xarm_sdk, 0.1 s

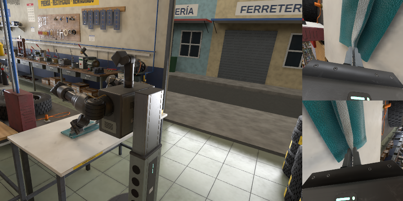R 520 -158 47, 72 0 -69, 69 -1 72, 4. L 522 99 47, 72 0 -69, -69 0 -72, 4. Base. Camera -686 917 757, 50 -82 -29, -84 -54 7
right.set_servo_cartesian([519.9, -157.6, 47.2, 133.9, 0.0, 89.6])
right.set_gripper_position(32)
left.set_servo_cartesian([522.0, 98.9, 46.8, -133.8, 0.0, -90.3])
left.set_gripper_position(33)
base.move(0.0, 0.0, 0.0)

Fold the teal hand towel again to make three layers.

right.set_servo_cartesian([520.3, -157.6, 47.1, 133.9, 0.0, 89.6])
right.set_gripper_position(125)
left.set_servo_cartesian([522.4, 99.6, 46.7, -133.7, 0.0, -90.3])
left.set_gripper_position(125)
base.move(0.2, 0.0, 0.0)
